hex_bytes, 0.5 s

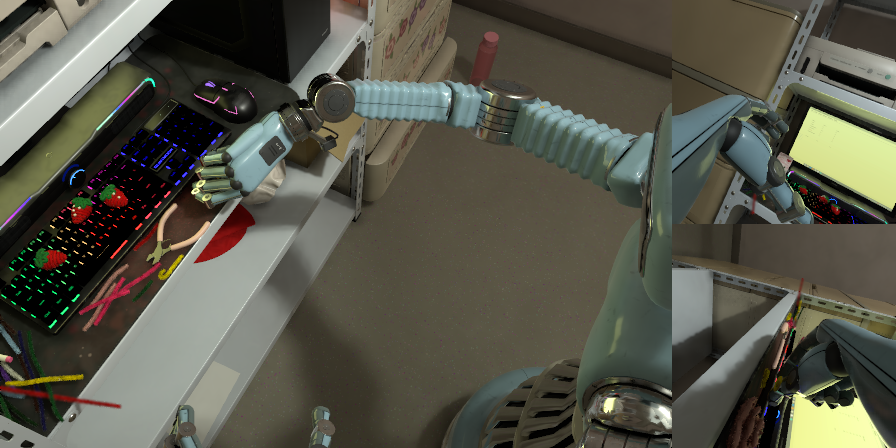R -212 806 565, -82 45 35, -39 0 -92, 0, tips 18 72 127, 16 107 127, 6 68 80, -10 63 68, -21 61 60. L -74 581 124, -23 33 91, 93 34 11, 108, tips 16 -23 126, 25 -155 127, 7 -155 127, -11 -156 122, -28 -156 103. Camera 835, 0 86 51, 100 0 0

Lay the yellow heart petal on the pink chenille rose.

8908078498017C5803FFF7F88397EF8008158008038098378007FF83E8018008218018008027FF800800000800800800800800800800800800800800800800800800
